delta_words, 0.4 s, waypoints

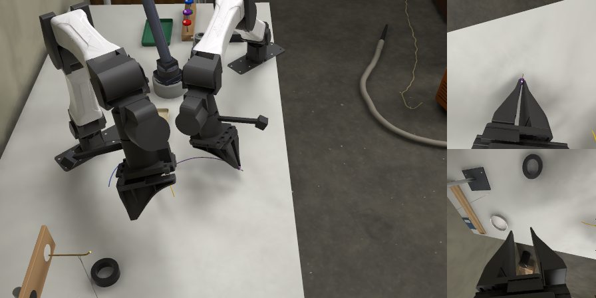R -179 701 532, 17 93 -34, -8 36 93, 34. L 14 847 775, 22 96 -19, -48 -7 -88, 6. Camera 1701, -1 72 70, 100 2 0

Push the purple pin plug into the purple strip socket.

R right 0 tipaway 0 L left 26 up 22 away 15 tipaway 5 ccw 3 tipleft 14 close 6
